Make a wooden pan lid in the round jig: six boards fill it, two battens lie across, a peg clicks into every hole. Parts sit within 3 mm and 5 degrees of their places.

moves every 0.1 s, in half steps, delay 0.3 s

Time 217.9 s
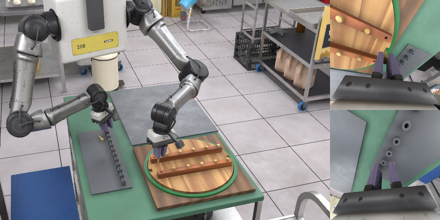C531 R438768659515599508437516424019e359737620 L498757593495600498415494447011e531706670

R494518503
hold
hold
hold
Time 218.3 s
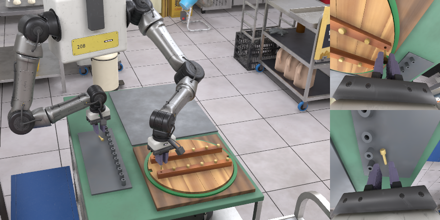C531 R429777666500600500415500448019e355742633 L500760589500600500415500447011e527705665

R502510500 L500506502
R502520500500498500500 L500512502
R500524502 L500518502502500498500
R500524500 L500520500
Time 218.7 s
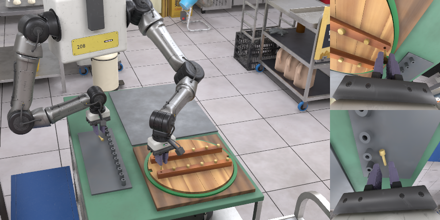C531 R429778666500600500415500448019e355742633 L500760589500600500415500447011e527705665

R498522500e499498494 L500524498
R500518500500500500480 L500526500
R500510500 L500524502
R500506500 L500518500
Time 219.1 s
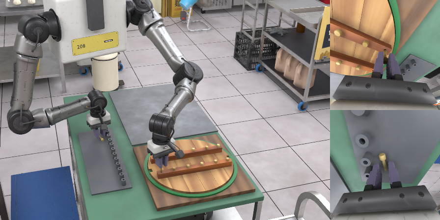C531 R429783666500600500415500447019e354742633 L500764589501600501415501447011e526706665

L500512500
L500506500
hold
hold
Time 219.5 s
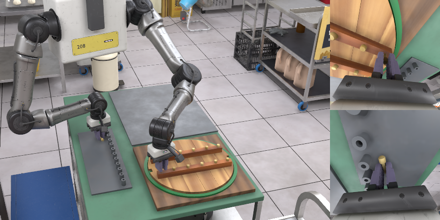C531 R429785666500600500415500447006e354742632 L500768589501600501415501447011e524708665

L500504502500500500513
hold
hold
L500502500
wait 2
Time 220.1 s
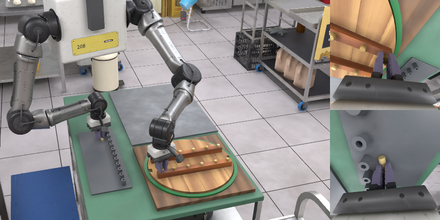C531 R429785666500600500415500447005e354742632 L500768589501600501415501447016e524708665

R500492500 L498492498e506490497
R500478500 L498478498
R500458500 L493476493
R500442500 L482488489
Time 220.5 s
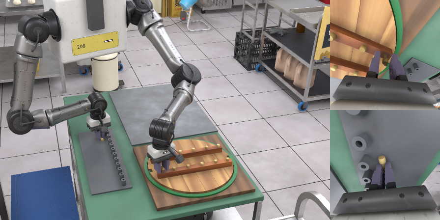C531 R429785666500600500415500447005e354742632 L500769589501600501415501447024e524708665

R505444493502494498500 L478504488
R515464479505484493500 L488518492
R531480456507468484500 L500526498
R547486433510448476500e507464412 L500536502
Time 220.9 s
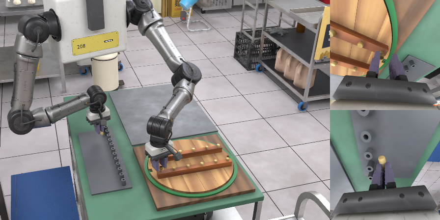C531 R429775666501600500416501447005e355742632 L497765587501600501415501447024e524706663

R560484412508432466500 L498536502
R570480399507424458500
R571480394502422455500 L499504504498500502500
R571480394497422450500 L497482507497500505500
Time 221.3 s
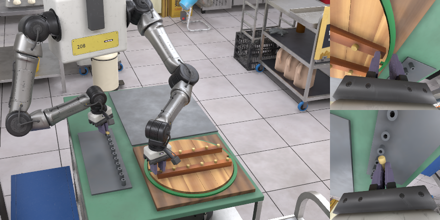C531 R437770655513599508436514424005e357737621 L496769587501600501415501447024e522707662

R573478396493426446500 L485464519490500514500
R571478396488430445500 L468460536482500525500
R568480403486436446500e516436438 L453464557476500539500
R560482412485446448500e520446452 L436460574470500550500
